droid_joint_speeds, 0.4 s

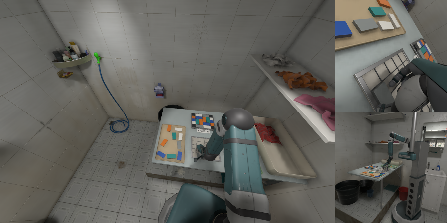R joints -22 59 124 -33 -17, 439 160 887, -2 -20 -98, 80 58 -14, 26, tips 15 19 124, 16 77 125, 6 43 74. Torso joints 840. Base. Camera 8 213 1790, 58 34 -74, 50 -86 0

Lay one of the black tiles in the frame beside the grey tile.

[0.17, -0.14, 0.04, 0.06, -0.06, 0.71, 0.000, 0.000, 0.000, 0.000, -0.006, 0.000, 0.000, 0.000, 0.000, 0.000, 0.000, 0.000, 0.000]
